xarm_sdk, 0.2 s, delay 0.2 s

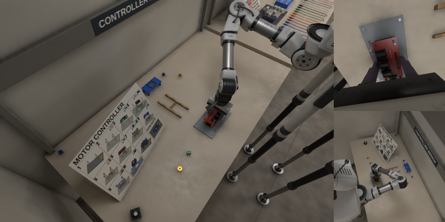R 441 305 53, 2 0 -100, 100 1 2, 57. Base. Camera 302 909 900, 34 -45 -83, -78 -63 2
arm.set_servo_cartesian([441.4, 305.1, 52.9, 179.1, -0.3, 90.4])
arm.set_gripper_position(440)
base.move(0.0, 0.0, 0.0)

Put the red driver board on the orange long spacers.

arm.set_servo_cartesian([441.3, 305.1, 47.0, 179.1, -0.3, 90.4])
arm.set_gripper_position(363)
